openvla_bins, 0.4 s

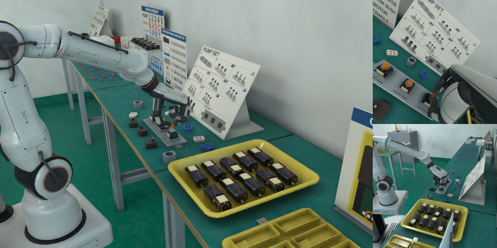R -50 12 1239, 4 91 41, 90 -21 39, 2, tips 25 50 154, 26 83 156, 9 64 89, -15 60 80, -31 59 72. Base. Camera 585, -2 -91 -42

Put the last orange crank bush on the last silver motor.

128 130 128 128 128 128 0 128 128 128 128 128 128 128 128 128 128 128 128 128 128 128 128 128 128
